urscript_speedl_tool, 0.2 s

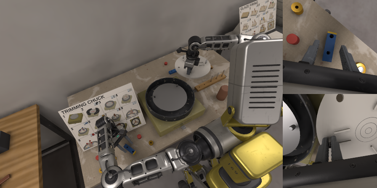R 220 704 663, 0 100 -1, 46 1 89, 8. L -181 847 255, 47 81 -35, -60 0 -80, 48. Base. Camera 895, -10 80 59, 99 12 0

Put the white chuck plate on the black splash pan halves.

speedl(in_tool([0.052, -0.198, -0.026, 0.03, 0.00, 0.09]), a=5) # right
rq_move(255) # right
speedl(in_tool([0.000, 0.000, 0.000, 0.00, 0.00, 0.00]), a=5) # left
rq_move(144) # left
set_base([0.000, 0.000, 0.00])
